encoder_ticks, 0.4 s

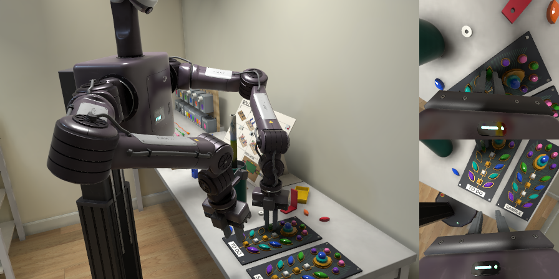R joints 94 66 -116 127 -53 -8 77, 376 -171 920, 11 30 -95, 93 -36 0, 29. L joints 83 15 -114 85 -64 -5 66, 452 44 823, 0 0 -100, 100 -9 0, 13. Torso joints 778. Base. Camera 539 -921 1460, -26 91 -33, 97 26 -5
3122,2797,733,3497,1447,1959,2927,29,2990,2217,754,3016,1320,1990,2794,13,778,0,0,2048

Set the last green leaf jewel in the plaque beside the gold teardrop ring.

3123,2798,734,3499,1446,1959,2928,29,2990,2224,754,3025,1324,1984,2795,28,778,0,0,2048
